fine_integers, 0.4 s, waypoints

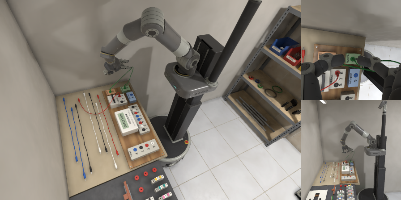R 456 -308 1077, -22 -37 -90, -96 -6 26, 25, tips 0 -25 158, 30 122 159, 0 23 160, -30 117 163. Base. Camera 697 678 1952, -34 -55 -76, -91 40 11
45648,-30782,107669,20146,-17965,1152,2486,0,-2509,15816,3034,12243,15906,0,2307,15987,-3034,11749,16326,0,0,0

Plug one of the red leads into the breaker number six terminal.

39616,-32900,102507,20105,-18152,2020,2514,0,-2499,15820,3034,12499,15664,0,2354,15981,-3034,12588,15536,-7,0,3
